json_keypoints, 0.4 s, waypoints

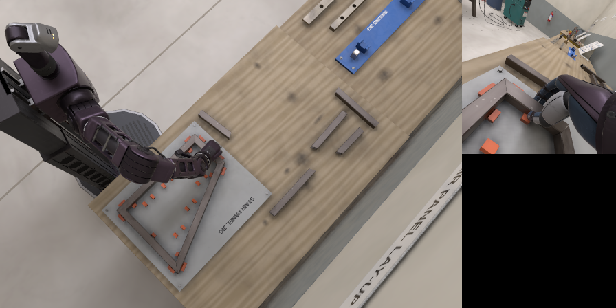R 369 -389 886, -3 18 -98, 95 32 3, 20, tips 13 22 104, 17 55 105, 3 54 106, -10 54 102, -23 51 91. Base. Camera 244 -762 2347, 13 21 -97, 86 -51 0
{"arm": {"points": [372.1, -410.1, 1004.4, 349.8, -395.3, 885.7, 387.9, -382.6, 886.9], "thumb": [13.1, 21.8, 104.5], "index": [17.3, 54.8, 105.3], "middle": [3.3, 54.3, 106.1], "ring": [-10.4, 53.8, 102.0], "little": [-22.7, 51.3, 91.2]}, "base": [0.0, 0.0, 0.000]}

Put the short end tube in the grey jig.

{"arm": {"points": [371.8, -410.6, 1003.5, 350.1, -395.6, 884.8, 387.3, -383.3, 886.0], "thumb": [13.1, 20.2, 104.5], "index": [17.3, 55.3, 105.3], "middle": [3.3, 54.8, 106.1], "ring": [-10.4, 54.8, 102.4], "little": [-22.7, 52.2, 91.2]}, "base": [0.1, 0.0, 0.000]}
